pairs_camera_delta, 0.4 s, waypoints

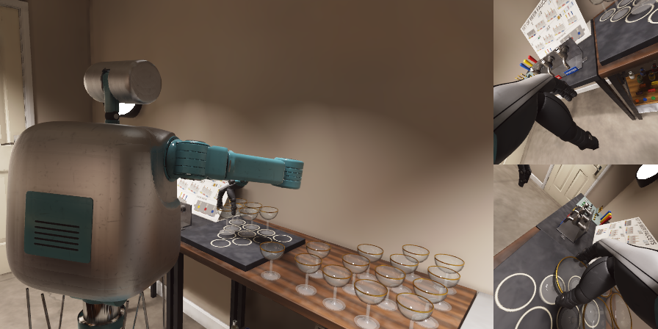R -81 183 1394, -4 99 16, -67 -14 73, 76, tips 16 4 126, 21 96 127, 4 94 125. L -437 236 1303, -4 99 16, -22 15 -96, 88, tips 15 5 124, 21 -98 125, 4 -98 125. Base. Camera 555, 4 -99 -16

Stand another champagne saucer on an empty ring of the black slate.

R: position x=-3 y=+2 z=+7 rotation rx=+0.2 ry=+0.0 rz=+0.0 grip=-15 thumb thumb_x=+1 thumb_y=+21 thumb_z=-1 index index_x=-2 index_y=-12 index_z=+1 middle middle_x=+0 middle_y=-7 middle_z=+0 | L: position x=+0 y=+0 z=+0 thumb thumb_x=+0 thumb_y=+0 thumb_z=+0 index index_x=+0 index_y=+0 index_z=+0 middle middle_x=+0 middle_y=+0 middle_z=+0 | base forward=+0 left=+1 turn_left=+0.0
